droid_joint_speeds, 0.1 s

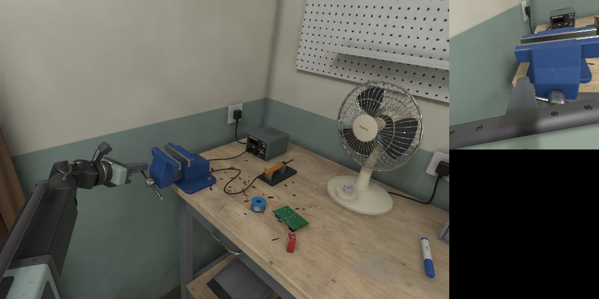R joints -65 170 -64 -50 73, 576 695 79, 90 28 -34, 30 -95 0, 0. Torso joints 545. Camera 255 -33 550, 61 65 -46, 75 -66 6

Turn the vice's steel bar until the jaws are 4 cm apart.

[0.01, 0.001, 0.08, 0.01, -0.07, 1.00, -0.001]
